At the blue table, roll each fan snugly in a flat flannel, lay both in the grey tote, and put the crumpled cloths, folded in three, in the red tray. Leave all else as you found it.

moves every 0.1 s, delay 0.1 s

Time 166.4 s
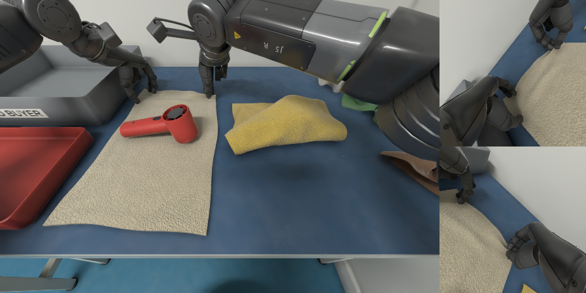C548 R493559356499600500489500599000t517539623i522553624m506547625r490543556l478542551e559519281 L446559355501600502460502408047t515485624i524425625m506421626r490460566l479461560e396529267 E500520

L499504495i500506500m500501500
R501499499 L499504495i500506500m500501500
L498505495i500506499
L498504495i499507499m500501499
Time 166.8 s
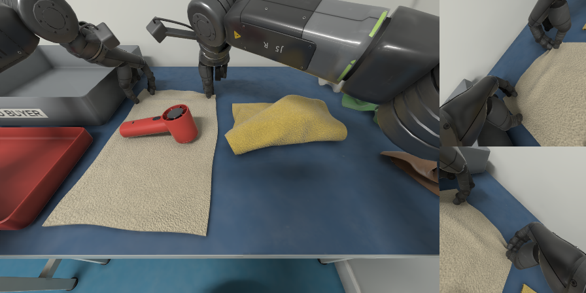C548 R493559356499600500489500599000t517539623i522553624m506547625r490543556l478542551e559519281 L446559354501600502460502408044t515482624i524429626m506418626r490460566l479461560e395529266 E500520

L498504494
L498505494m500501500
L498505495i500505500
L498505495t500501500i500501500
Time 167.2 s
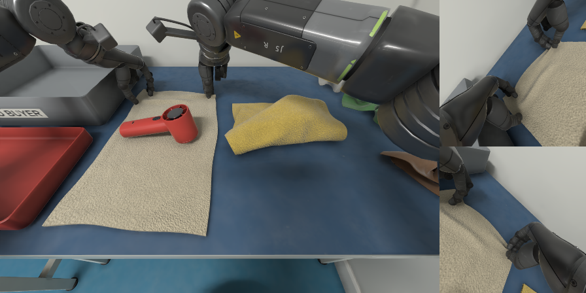C548 R493559356499600500489500599000t517539623i522553624m506547625r490543556l478542551e559519281 L445559353501600502460502408041t515481624i524432626m506417625r490460566l479461560e394529265 E500520

L498505495t501488498i499507498m500507499r500500499l500500499
L498505494t502475494i498515495m500514497r500500497l501500497
Lt504467489i497521493m500520495
Lt503473490i498517494m500517495r500500497
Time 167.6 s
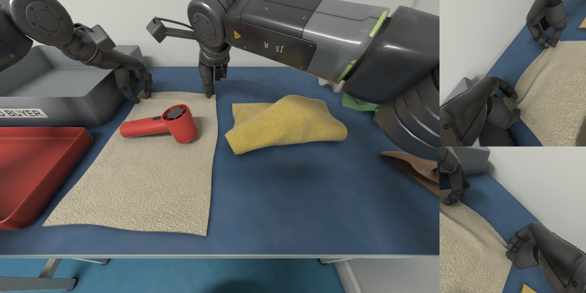C548 R493559356499600500489500599000t517539623i522553624m506547625r490543556l478542551e559519281 L445560351501600502460502408019t516466621i523439624m506424624r490460564l479461558e393530264 E500520

L499503498t502484494i499512497m499514497r500500497l501500498
L499504498t502487495l500500498
Lt502487495i498514496m499508499r500500497l500500498
Lt502488495i497516495m500508498r500500497l500500498
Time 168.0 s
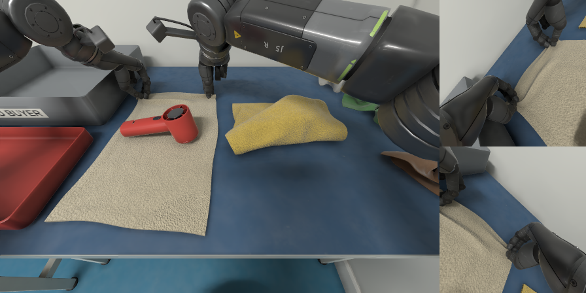C548 R493559356499600500489500599000t517539623i522553624m506547625r490543556l478542551e559519281 L445560351501600502460502408000t517452617i524445623m506437621r491460560l479461555e393530264 E500520

L500505498t502487494m500509497l500499498
Lt502486493i496517494m500510497r499499498l500499498
Lt503486494i495516494l500499498
Lt503486493m500510497
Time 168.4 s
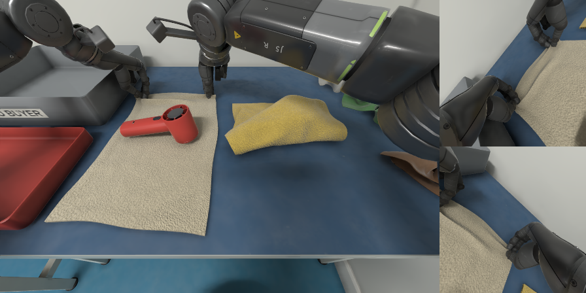C548 R493559356499600500489500599000t517539623i522553624m506547625r490543556l478542551e559519281 L445560352501600502460502408000t516449617i525450624m506440622r490459558l479460553e393530264 E500520

Lt503486493i494513494m500510496r500499499l500499499
Li494511495m500511496
Lr500499499l500499499
Lt504487493i496513494r500498499
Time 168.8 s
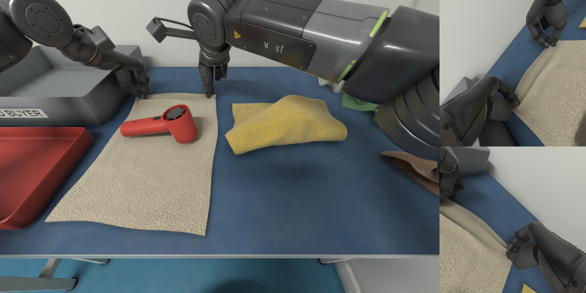C548 R493559356499600500489500599000t517539623i522553624m506547625r490543556l478542551e559519281 L445560351501600502460502408000t514447617i522454624m506440622r490459557l478459551e393530264 E500520

R501499499 Lt504486493m499512496
R501497498 L500503498
R501493497501500500500 L500499497500499501500i496513493
R500488496502500500500 L500494496500498501500t505485492m500512495
R500484494503500500500 L500489495501497501500i496514494
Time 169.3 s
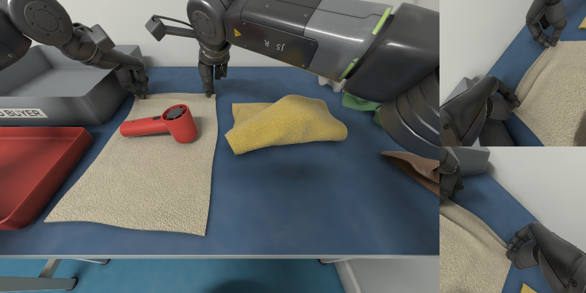C548 R493558355500600501489499599000t517539623i522553624m506547625r490543556l478542551e559518281 L445559351500600502460502408000t514447618i522455624m505441623r490457556l478458551e393530264 E500520

R500483492503500500500 L501485494502498501500
R501483492503500500500 L501483494502498501500t505484491i496514493m501512494
R501485492503500500500 L501485494502498501500t506483490i495515492
R501486492503500500500 L501486494502498500500m500512494
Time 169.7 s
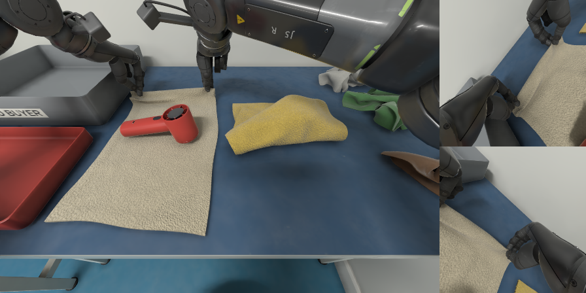C548 R493552353500600505489495599000t517539623i522553624m506547625r490543556l478542551e560515280 L445554349499600504463504407000t514448618i522455624m506442624r490457556l478458551e392528263 E500520

R501487490503500500500 L501487493503499500500i495514493
R501486490503500500500 L501486492503499500500t505482490m499513494
R501486489 L502487491503499500500
R501486488502499500500 L501487490503499500500
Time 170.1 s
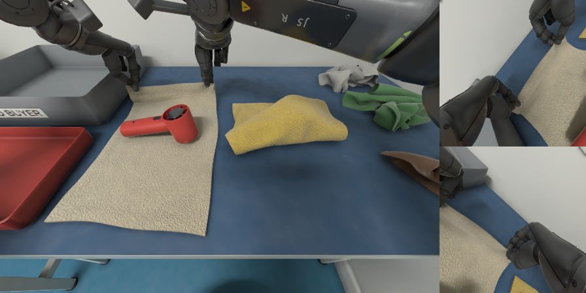C548 R493547350500600509489491599000t517539623i522553624m506547625r490543556l478542551e563512278 L445549347499600508465507407000t514448619i523456624m505442624r490457556l478458551e391526261 E500520

R501487488503499500500 L501488490503499500500
R501487488503499500500 L501488489503499500500
R501490489502500500500 L501490491502499500500
R501493491502500500500 L501493493502499500500e498496497
